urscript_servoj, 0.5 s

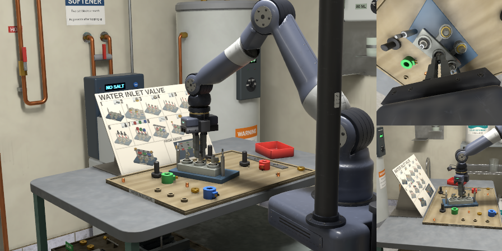R joints -23 42 79 0 59 23, 515 195 87, 0 1 -100, 0 -100 -1, 10. Torso joints 544. Base. Camera -988 910 501, 90 -40 -19, -41 -91 -2
servoj([-0.4014, 0.7313, 1.3818, 0.0062, 1.0240, 0.3990])
rq_move(232)
set_torso([0.544])
set_base([0.000, 0.000, 0.0000])

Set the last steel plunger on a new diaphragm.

servoj([-0.4017, 0.7448, 1.3864, 0.0064, 1.0059, 0.3991])
rq_move(239)
